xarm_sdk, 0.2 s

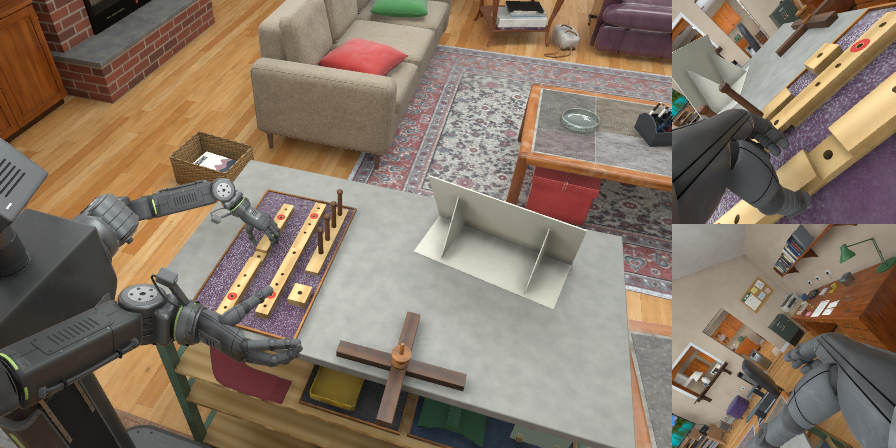R 559 22 537, 68 73 -1, 72 -68 -15, 81, tips 13 -10 103, 18 89 104, 3 90 105, -11 90 102, -24 88 86. L 210 596 41, 12 0 -99, -99 0 -12, 50, tips 12 -8 104, 18 -70 105, 3 -71 105, -11 -71 102, -23 -73 92. Base. Camera 797 -399 1165, -25 69 -68, 94 33 -1
right.set_servo_cartesian([558.5, 22.1, 537.4, -94.1, -81.4, -39.1])
right.set_gripper_position(850)
right.move_thumb(12.5, -10.4, 103.3)
right.move_index(17.8, 89.0, 104.3)
right.move_middle(3.3, 89.6, 105.3)
right.move_ring(-10.6, 89.9, 102.2)
right.move_little(-23.6, 87.9, 85.7)
left.set_servo_cartesian([209.6, 596.0, 40.7, -172.9, -0.1, -89.8])
left.set_gripper_position(524)
left.move_thumb(12.5, -8.1, 104.3)
left.move_index(17.6, -70.2, 105.2)
left.move_middle(3.4, -70.6, 105.5)
left.move_ring(-10.8, -71.1, 101.9)
left.move_little(-22.8, -73.0, 91.6)
base.move(0.0, 0.0, 0.0)

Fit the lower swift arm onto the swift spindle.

right.set_servo_cartesian([558.3, 22.0, 537.5, -94.0, -81.4, -39.2])
left.set_servo_cartesian([209.4, 595.8, 26.4, -172.9, 0.0, -89.8])
left.set_gripper_position(440)
left.move_thumb(12.5, -12.1, 104.3)
left.move_index(17.6, -66.3, 105.1)
left.move_middle(3.3, -66.7, 105.5)
left.move_ring(-10.8, -65.9, 101.9)
left.move_little(-22.8, -67.2, 91.5)
base.move(0.0, 0.1, 0.0)
